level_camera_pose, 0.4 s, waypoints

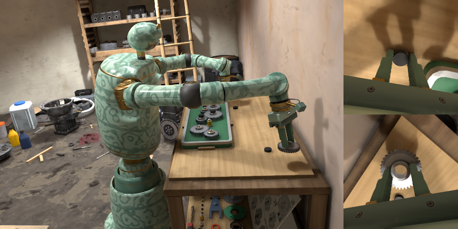R 358 519 949, 15 97 -17, -73 0 -68, 33. L 250 589 1641, 0 100 0, -13 0 -99, 27. Base. Camera 617, -4 36 93, 99 11 0
R589630487515597483427500432033 L562647660500600500487500401027 B500500500

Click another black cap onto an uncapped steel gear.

R589629487516597483427500432023 L561638659500600500487500401017
